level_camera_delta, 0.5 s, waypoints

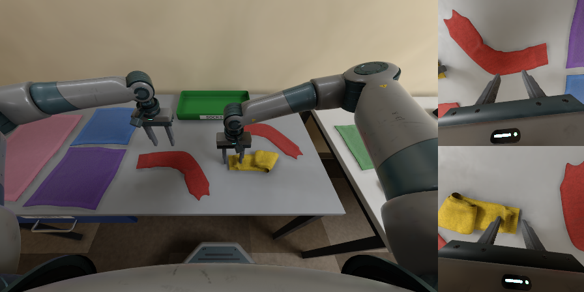R 64 603 390, 5 100 0, -100 5 0, 57. L -231 519 426, 0 100 0, -100 0 0, 61. Base. Head 0 52. Camera 1421, 0 79 62, 100 0 0

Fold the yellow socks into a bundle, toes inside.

R503502500500500500485 L500500500 B500500500
